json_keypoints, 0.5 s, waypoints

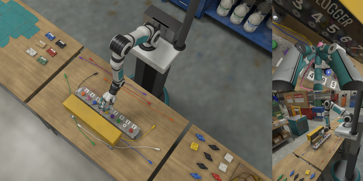R 559 -2 166, 70 0 -71, -23 -95 -23, 8, tips 0 -12 145, 9 -4 143, 7 9 144, -6 11 145, -11 -6 144. Base. Camera 1022 525 1965, -37 -22 -90, -61 79 6
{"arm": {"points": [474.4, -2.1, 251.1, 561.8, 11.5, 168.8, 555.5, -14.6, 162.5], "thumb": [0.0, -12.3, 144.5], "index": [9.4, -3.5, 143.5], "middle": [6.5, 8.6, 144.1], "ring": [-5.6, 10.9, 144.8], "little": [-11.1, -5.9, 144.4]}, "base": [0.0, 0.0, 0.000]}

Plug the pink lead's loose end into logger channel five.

{"arm": {"points": [477.5, -2.2, 247.6, 563.9, 7.8, 164.3, 559.4, -11.1, 159.7], "thumb": [0.0, -8.7, 142.5], "index": [4.8, -1.5, 140.6], "middle": [2.8, 3.9, 140.9], "ring": [-3.5, 3.9, 141.6], "little": [-5.4, -1.1, 140.5]}, "base": [0.3, -0.4, 0.000]}
